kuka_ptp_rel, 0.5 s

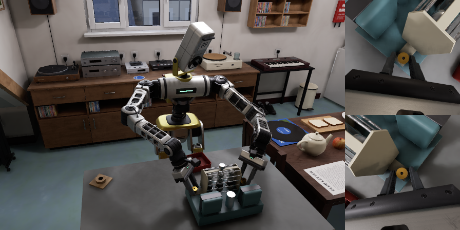R joints 88 26 -95 61 -80 55 -19, 635 -100 76, 31 39 -87, 78 -63 0, 33. L joints 68 26 -56 62 -104 75 -32, 625 139 75, 26 -42 -87, -85 -52 0, 33. Torso joints 410. Base. Camera 1403 -371 856, -86 20 -47, 21 98 1

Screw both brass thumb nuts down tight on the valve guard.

R: PTP_REL {A1 -2.48, A2 -10.98, A3 7.58, A4 -26.89, A5 11.01, A6 18.09, A7 -44.83}
L: PTP_REL {A1 -4.92, A2 -0.36, A3 3.06, A4 12.34, A5 -20.48, A6 1.64, A7 37.78}
